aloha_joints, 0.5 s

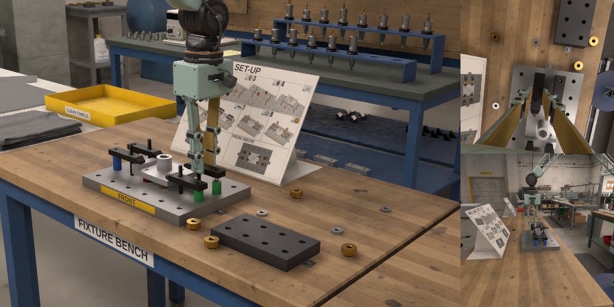R joints 5 46 92 0 42 85, 870 -76 949, 0 0 -100, -100 0 0, 27. Torso joints 159. Camera -124 -1056 1436, 70 63 -32, 67 -74 1
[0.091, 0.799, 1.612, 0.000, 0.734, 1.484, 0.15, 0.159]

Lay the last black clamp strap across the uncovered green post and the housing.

[0.091, 0.815, 1.619, 0.000, 0.708, 1.485, 0.00, 0.159]
